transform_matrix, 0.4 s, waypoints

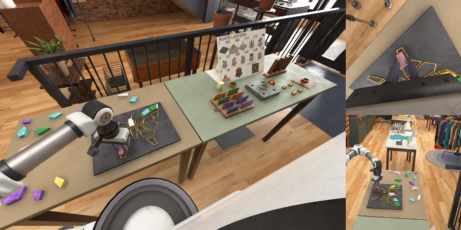R 565 71 55, -1 0 -100, 47 88 -1, 23. Base. Camera 241 -31 575, 59 -26 -76, -40 -92 0
matrix: -0.881 0.472 -0.010 0.565 0.473 0.881 -0.004 0.071 0.007 -0.008 -1.000 0.055; gripper: 0.023
base: 0.000 0.000 0.000

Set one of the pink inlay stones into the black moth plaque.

matrix: -0.882 0.470 -0.010 0.566 0.470 0.882 -0.004 0.070 0.007 -0.008 -1.000 0.050; gripper: 0.012
